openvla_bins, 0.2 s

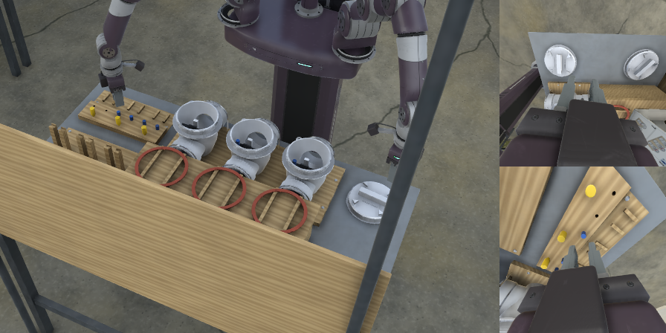R -435 -222 2118, -1 66 76, -36 -71 61, 24. L 387 19 1686, -3 66 75, -55 62 -56, 30. Base. Camera 1559, 3 -65 -76

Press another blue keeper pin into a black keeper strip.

125 134 137 128 128 128 65 128 128 128 128 128 128 81 128 128 128
